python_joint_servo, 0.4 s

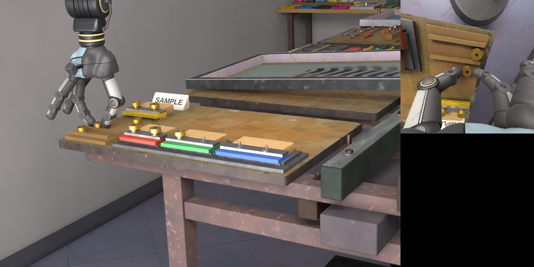R joints -20 26 20 136 -21 20 -81, 399 275 32, -2 2 -100, -76 65 3, 19, tips 0 -22 176, 30 116 164, 0 20 178, -30 114 166. Torso joints 589. Base. Camera 295 -1281 431, 21 94 -28, 97 -24 -6
arm.servo_j([-0.349, 0.463, 0.353, 2.379, -0.372, 0.354, -1.412])
arm.gripper.move(0.019)
arm.move_thumb(0.000, -0.022, 0.176)
arm.move_index(0.030, 0.116, 0.164)
arm.move_middle(0.000, 0.020, 0.178)
arm.move_ring(-0.030, 0.114, 0.166)
torso.move(0.589)
base.move(0.000, 0.000, 0.000)

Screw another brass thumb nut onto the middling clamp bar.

arm.servo_j([-0.302, 0.431, 0.394, 2.380, -0.346, 0.386, -1.449])
arm.gripper.move(0.005)
arm.move_thumb(0.000, -0.019, 0.175)
arm.move_index(0.030, 0.111, 0.168)
arm.move_middle(0.000, 0.016, 0.176)
arm.move_ring(-0.030, 0.108, 0.170)
